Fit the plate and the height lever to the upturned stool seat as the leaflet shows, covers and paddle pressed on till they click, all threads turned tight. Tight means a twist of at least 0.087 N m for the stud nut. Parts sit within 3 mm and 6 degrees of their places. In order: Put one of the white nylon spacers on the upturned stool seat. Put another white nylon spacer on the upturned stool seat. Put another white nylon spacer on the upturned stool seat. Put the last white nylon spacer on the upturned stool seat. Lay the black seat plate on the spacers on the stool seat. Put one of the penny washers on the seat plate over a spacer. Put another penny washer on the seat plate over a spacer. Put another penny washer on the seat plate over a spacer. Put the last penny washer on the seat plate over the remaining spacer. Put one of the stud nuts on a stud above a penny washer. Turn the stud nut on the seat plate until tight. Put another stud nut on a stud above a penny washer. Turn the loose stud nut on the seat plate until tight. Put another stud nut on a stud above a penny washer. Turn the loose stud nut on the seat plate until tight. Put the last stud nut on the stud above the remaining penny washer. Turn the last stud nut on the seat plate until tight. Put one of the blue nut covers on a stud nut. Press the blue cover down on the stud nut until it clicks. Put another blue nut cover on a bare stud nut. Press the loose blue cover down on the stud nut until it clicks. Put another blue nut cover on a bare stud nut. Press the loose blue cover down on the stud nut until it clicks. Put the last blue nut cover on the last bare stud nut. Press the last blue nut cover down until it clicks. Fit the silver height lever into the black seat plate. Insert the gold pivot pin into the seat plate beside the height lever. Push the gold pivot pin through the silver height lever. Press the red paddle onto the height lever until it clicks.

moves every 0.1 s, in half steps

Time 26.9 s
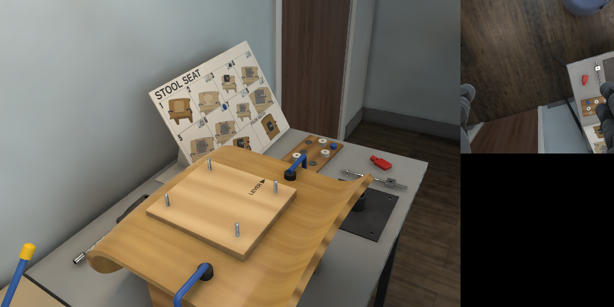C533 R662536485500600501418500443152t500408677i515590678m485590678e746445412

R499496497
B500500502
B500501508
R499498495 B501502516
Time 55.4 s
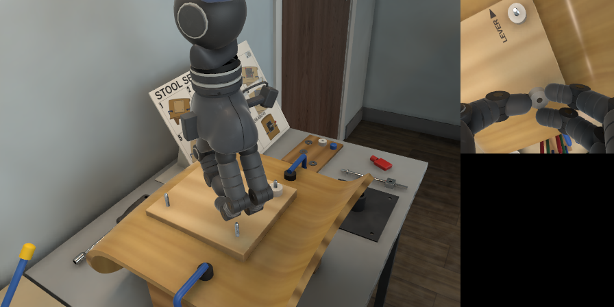C533 R493592358500600501548501412009t500482658i515517661m485509659e574471425

R493516457
R497516477i500492495m500501501
Rt500503499i500493496m500502502
Ri500494496
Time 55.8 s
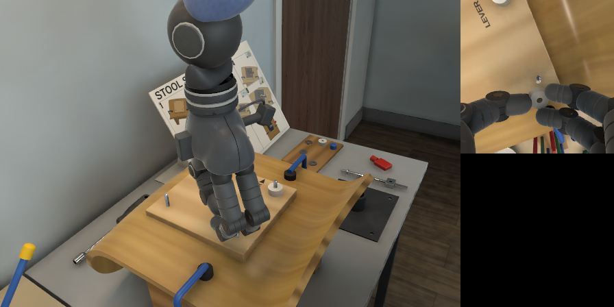C533 R492595354500600500548500412009t500482659i515517661m485509659e569470422

hold
hold
hold
hold
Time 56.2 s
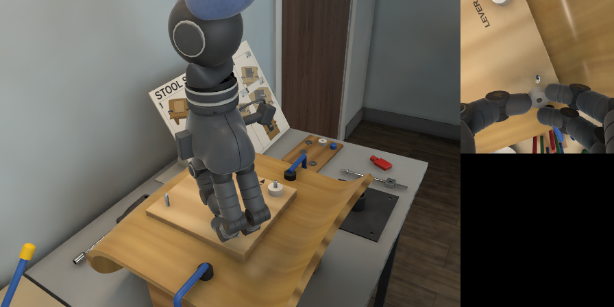C533 R492595353499600500548500412009t500482659i515517660m485511661e569471423

hold
hold
R505498499
hold
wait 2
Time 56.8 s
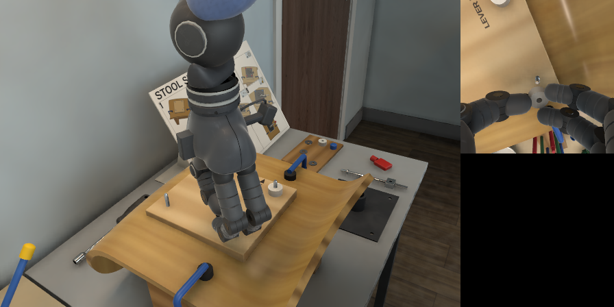C533 R493595353499600500548500412010t500482659i515517660m485511661e569471423

R510498503
R517500507
R518500508
R515498506
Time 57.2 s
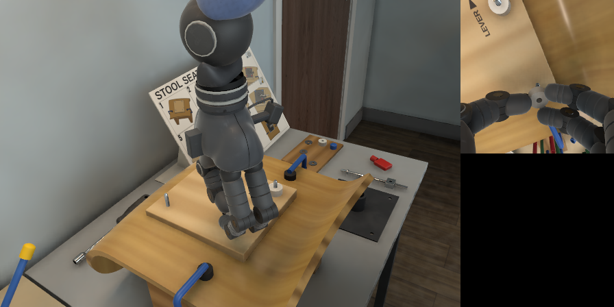C533 R495595355499600500548500412010t500482659i515517660m485511661e571472425

R509500501
R504502498
R501504498m500500499
R503504499
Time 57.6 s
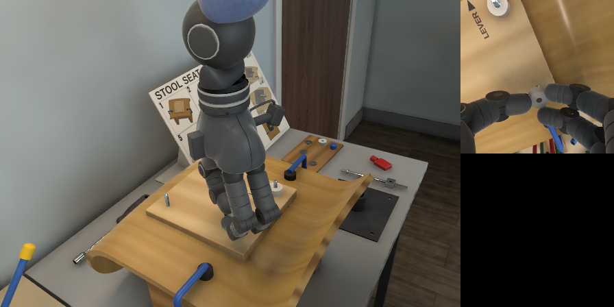C533 R496597355499600500548500412010t500482659i515517660m485511661e571473425

R503508499
R503512499
R503516499
R504518498
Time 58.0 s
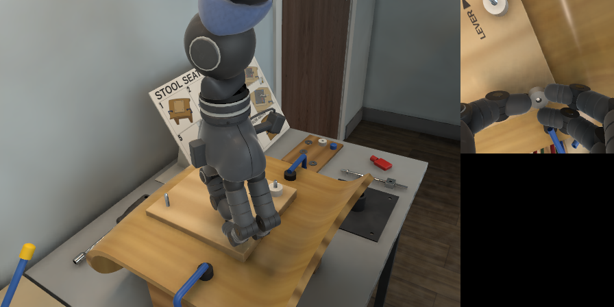C533 R496600356500600500548500412010t500482659i515517660m485511660e570474426

R504516498
R502512497i500494497
Rt500505498m500499500
Rt500504498
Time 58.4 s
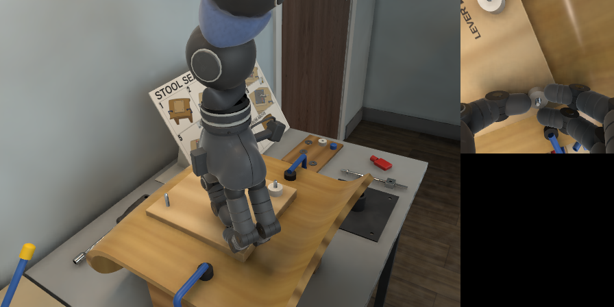C533 R496602356500600500548500412010t500481659i515517660m485511660e569476426

Rt500505497
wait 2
Rt500503499i500497499
R503494499t500500501i500499500
R504478500t500498500i500502500m500502500
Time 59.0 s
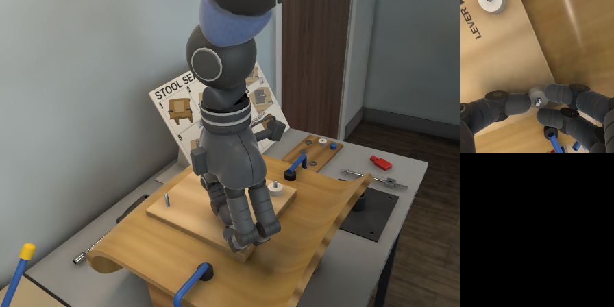C533 R496602356500600500548500412010t500481660i515517660m485511660e569476427

R508464507500502500500t500497500i500503500m500503500
R516460528500508500500t500496500i500504500m500505500
R524466551500512500500t500497499m500509500e558506527
R532476569500516500500e577476510
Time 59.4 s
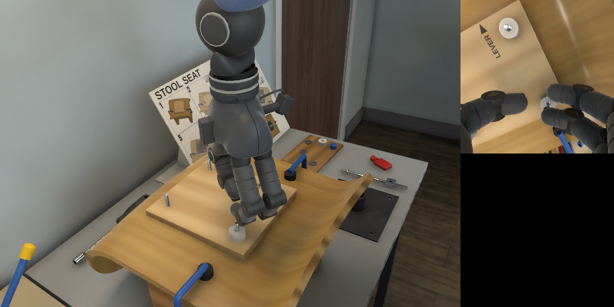C533 R499595364499600499543500410020t500477659i515521660m485518660e578475430

R538480579501520498500t500500499e586454494
R541480586503522499500e589472505
R542480591502522501500e590496517
R544482597500524500500
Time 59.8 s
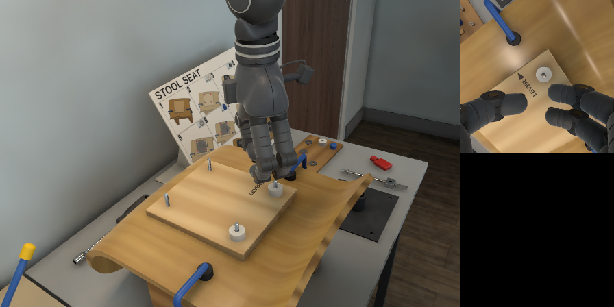C533 R508591383499600499527499404021t500477658i515521660m485521660e599469431

R546482596501524498500
R546486596503522499500
R545490595503522499500
R544496597503524499500
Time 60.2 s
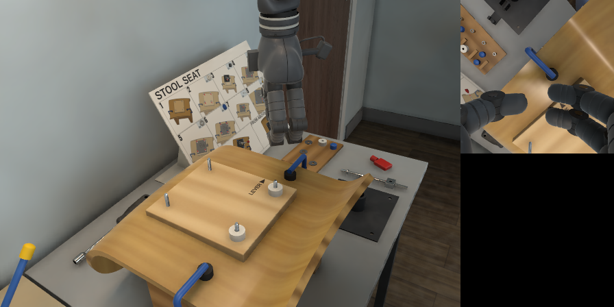C533 R517590404499600499510499401021t500477658i515521660m485521660e617469433

R544502597503524499500
R542512596503522499500
R543518594503522499500
R544524592503524499500e533504498
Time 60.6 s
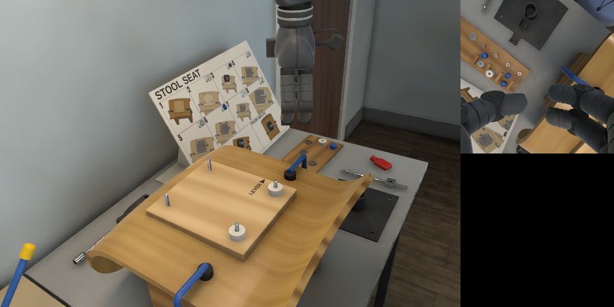C533 R526593425499600499493499400021t500477658i515521660m485521660e630470433

R542528591503524499500
R541534588503522499500
R540540587503522499500
R539546585503524499500
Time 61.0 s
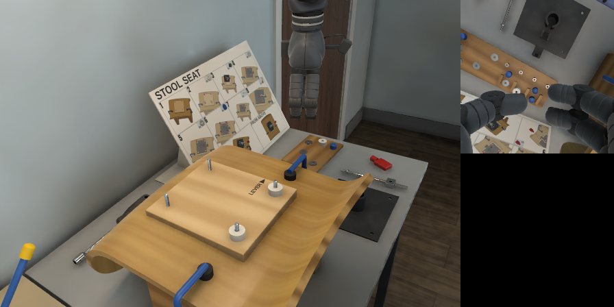C533 R535602445500600499476499403021t500477658i515521660m485521660e637473434

R537550584503524499500
R537554581503522499500
R536556578502522501500
R536558578502524501500
